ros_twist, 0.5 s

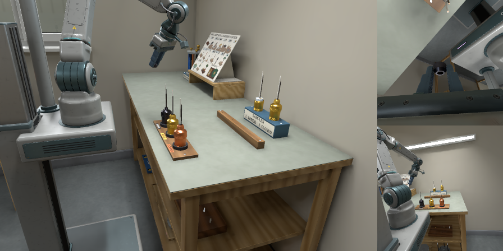R 357 87 269, -35 36 -87, -73 -69 0, 24. Base. Camera 156 -950 432, 30 87 -39, 95 -32 2

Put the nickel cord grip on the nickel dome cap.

twist: {linear: {x: 0.058, y: -0.037, z: -0.037}, angular: {x: 0.00, y: 0.00, z: 1.11}}
gripper: {position: 0.014}
cmd_vel: {linear: {x: 0.000, y: 0.000}, angular: {z: 0.000}}
